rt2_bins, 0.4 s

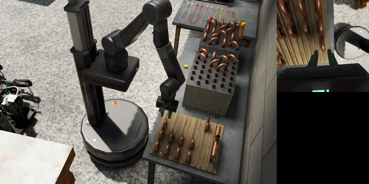R 449 -236 105, 0 1 -100, -100 2 0, 30. Base. Camera 601 -1128 1254, -23 64 -73, 94 33 0

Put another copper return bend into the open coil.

0 128 128 119 128 128 128 186 128 128 128
